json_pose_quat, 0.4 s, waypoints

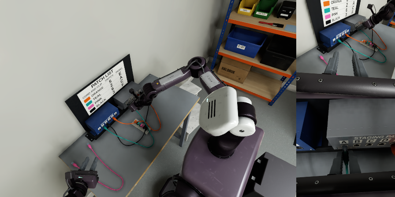R 643 -152 68, 68 2 -73, 3 -100 0, 13. L 479 267 231, 53 -75 -39, -82 -57 0, 30. Base. Camera 80 298 965, 43 -49 -76, -80 -60 -6
{"right": {"position": [0.643, -0.152, 0.068], "rotation": [0.005, -0.930, -0.013, -0.366], "gripper": 0.013}, "left": {"position": [0.479, 0.267, 0.231], "rotation": [0.254, 0.739, -0.386, 0.490], "gripper": 0.030}, "base": [0.000, 0.000, 0.000]}

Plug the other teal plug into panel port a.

{"right": {"position": [0.649, -0.150, 0.073], "rotation": [-0.002, -0.942, 0.007, -0.337], "gripper": 0.000}, "left": {"position": [0.479, 0.266, 0.232], "rotation": [0.253, 0.739, -0.386, 0.490]}}
